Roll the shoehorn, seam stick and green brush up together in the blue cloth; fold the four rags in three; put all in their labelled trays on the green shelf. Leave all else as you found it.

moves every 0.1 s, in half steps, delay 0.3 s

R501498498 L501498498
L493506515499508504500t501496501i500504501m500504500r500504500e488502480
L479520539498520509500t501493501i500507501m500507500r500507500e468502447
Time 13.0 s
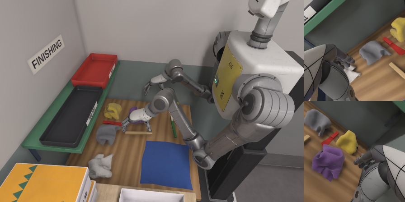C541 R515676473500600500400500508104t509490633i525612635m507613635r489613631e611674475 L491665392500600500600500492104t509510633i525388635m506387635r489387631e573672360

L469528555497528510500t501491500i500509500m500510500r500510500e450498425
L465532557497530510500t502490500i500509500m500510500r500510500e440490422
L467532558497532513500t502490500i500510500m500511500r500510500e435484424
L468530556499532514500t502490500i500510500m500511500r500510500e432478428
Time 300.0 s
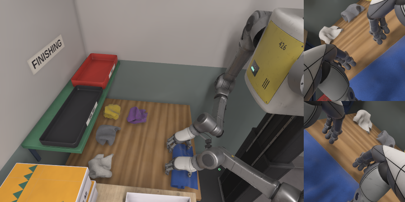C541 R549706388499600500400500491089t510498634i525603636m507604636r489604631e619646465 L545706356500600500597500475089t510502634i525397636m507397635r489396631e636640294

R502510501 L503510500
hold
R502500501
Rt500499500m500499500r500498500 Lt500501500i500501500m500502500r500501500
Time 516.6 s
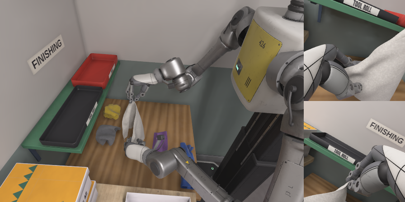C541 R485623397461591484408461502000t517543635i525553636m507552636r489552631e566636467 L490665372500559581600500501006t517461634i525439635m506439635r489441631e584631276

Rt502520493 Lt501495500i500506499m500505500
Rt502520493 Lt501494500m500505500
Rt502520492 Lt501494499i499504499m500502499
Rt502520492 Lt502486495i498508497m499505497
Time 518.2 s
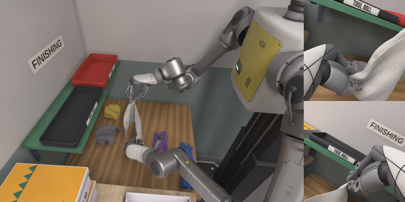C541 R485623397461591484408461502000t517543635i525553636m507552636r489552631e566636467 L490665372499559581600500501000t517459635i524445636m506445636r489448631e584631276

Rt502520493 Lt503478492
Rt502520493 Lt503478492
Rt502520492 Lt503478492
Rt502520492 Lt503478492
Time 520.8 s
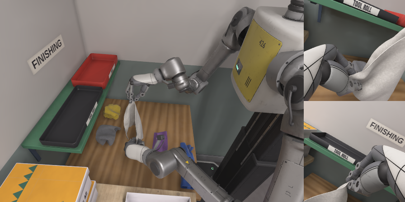C541 R485623397461591484408461502000t517543635i525554636m507552636r489552631e574641457 L490665372500559581600500501000t517459635i524445636m506445636r489448631e584631276

Rt502520492 Lt503478492
Rt502520492 Lt503478492
Rt502520492 Lt503478492
R503500505t502520492 L502496501497498500500t503478492
R504508514500502497500t502520492e500498516 L500494500490498503500t503478492
R505514519498504496500t502520492e501498524 L500490497486498504500t503478492
R505516522498504496500t502520493 L500488497483498505500t503478492
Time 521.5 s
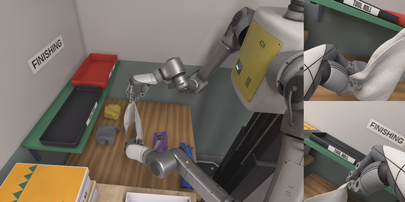C541 R485623397461591484408461502000t517543635i525553636m507552636r489552631e574641457 L490665372500559581600500501000t517459635i524445636m506445636r489448631e584631276

R505516522498504496500t502520493 L500488497483496505500t503478492
R505516522498504496500t502520492 L500488497483496505500t503478492
R505516522498504496500t502520492 L499488494483498505500t503478492
R505518522498504496500t502520492 L498486496483498505500t503478492
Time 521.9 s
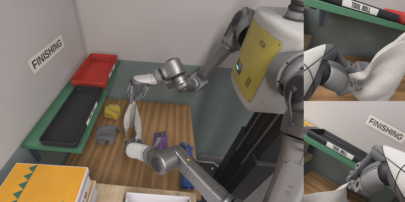C541 R485625400463591484407463504000t517543635i525554636m507552636r489552631e575641461 L489664371497564577600502502000t517459635i524445636m506445636r489448631e584632277

R504518521498504496500t502520492 L498486496483498505500t503478492
R504518521497504498500t502520492 L500486497483496505500t503478492
R505520522497504498500t502520492 L500484497483496505500t503478492
R507522521498506496500t502520493 L498484499483498505500t503478492e479498501
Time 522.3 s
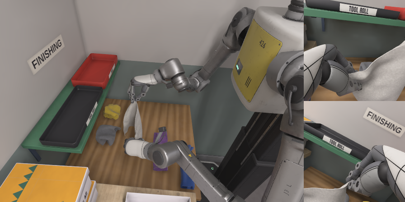C541 R486630404465592484406466507000t517543635i526554636m507552636r489552631e578641463 L488662370493574567600506504000t517459635i524445636m506445636r489448631e583633278

R507520521498506496500t502520493 L498484499482498504500t503478492
R506522518498504496500t502520492 L497484500483496502500t503478492
R505522517498504496500t502520492 L499482502485496503500t503478492
R505522517500504497500t502520492 L499482502483498505500t503478492
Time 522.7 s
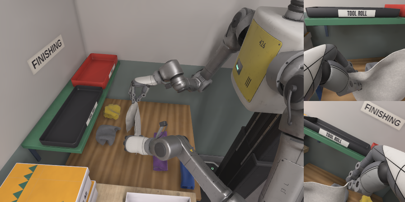C541 R487634409467593483406469511000t517543635i526554636m507552636r489552631e582642465 L488660368489581558599510505000t517459635i524445636m506445636r489448631e581633279

R506522515500504497500t502520492 L499482502483498505500t503478492
R506524515498504496500t502520492e513500510 L498482503483498505500t503478492
R504524514498504496500t502520492e511500509 L499484504483498505500t503478492
R504524514498504496500t502520493e512500507 L498482506483498505500t503478492
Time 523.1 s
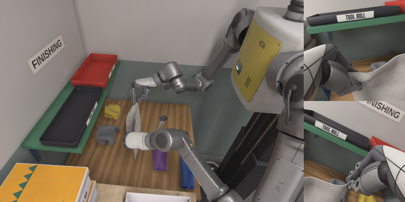C541 R487639412469594483405471514000t517544635i526554636m507552636r489552631e586643466 L487657368486587547599513506000t517459635i524445636m506445636r489448631e578633281

R506526515498504496500t502520493 L498482506483496505500t503478492
R506526515498504496500t502520492 L499480507483496505500t503478492
R506524512498504496500t502520492 L501482506482498504500t503478492
R504518508497504498500t502520492 L501488506483498502500t503478492
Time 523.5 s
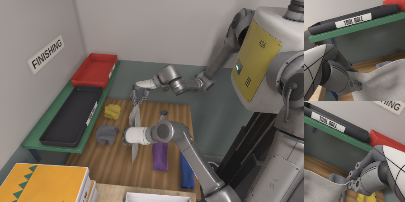C541 R488645415472594483405475517000t517544635i526554636m507552636r489552631e589643467 L486654368482591537598517506000t517459635i524445636m506445636r489448631e574633283

R503510505497504498500t502520492 L499492504488498503500t503478492
R503504502t502520492 Lt503478492
Rt502520492 Lt503478492
Rt502520492 Lt503478492
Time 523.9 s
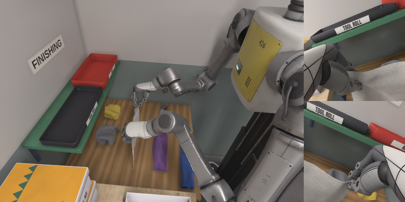C541 R489649417474595482405477519000t517544635i526554636m507552636r489552631e592644468 L485651368479594526598521506000t517459635i524445636m506445636r489448631e569634287

Rt502520493 Lt503478492
Rt502520493 Lt503478492
Rt502520492 Lt503478492
Rt502520492 Lt503478492
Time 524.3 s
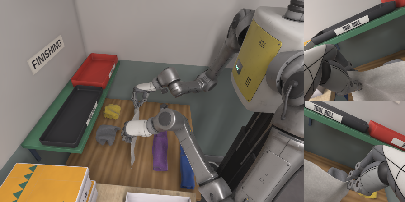C541 R489650417474595481405478521000t517544635i526554636m507552636r489552631e592644467 L485650368478595522597522506000t517459635i524445636m506445636r489448631e568634288

Rt502519492 Lt503478492
Rt502520492 Lt503478492
Rt502520492 Lt503478492
Rt502520493 Lt503478492
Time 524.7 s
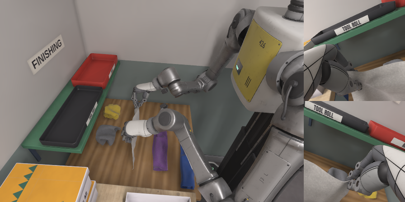C541 R489650417474595481405478521000t517544635i526554636m507552636r489552631e592644467 L485650369478595522597522506000t517459635i524445636m506445636r489448631e568634288

Rt502520493 Lt503478492
Rt502520493 Lt503478492
Rt502520492 Lt503478492
Rt502519492 Lt503478492
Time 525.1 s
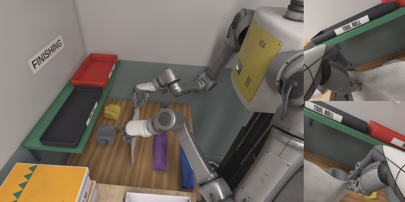C541 R489650417474595481405478521000t517544635i526554636m507552636r489552631e592644467 L485650368478595522597522506000t517459635i524445636m506445636r489448631e568634288

Rt502519492 Lt503478492
Rt502520492 Lt503478492
Rt502520493 Lt503478492
Rt502520493 Lt503478492
Rt502520493 Lt503478492
